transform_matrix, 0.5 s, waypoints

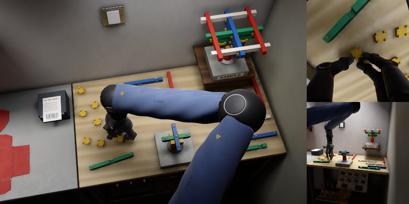R 644 26 30, 1 5 -100, 17 98 6, 14, tips 0 -23 176, 15 21 178, -15 6 177. Base. Camera 169 -286 1343, 44 15 -88, 30 -95 -1
matrix: -0.985 0.170 0.015 0.644 0.171 0.984 0.054 0.026 -0.005 0.056 -0.998 0.030; gripper: 0.014; thumb: 0.000 -0.023 0.176; index: 0.015 0.021 0.178; middle: -0.015 0.006 0.177
base: 0.000 0.000 0.000

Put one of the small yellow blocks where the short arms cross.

matrix: -0.984 0.175 0.017 0.663 0.176 0.983 0.054 -0.026 -0.008 0.056 -0.998 0.094; gripper: 0.001; thumb: 0.000 -0.019 0.175; index: 0.015 0.016 0.177
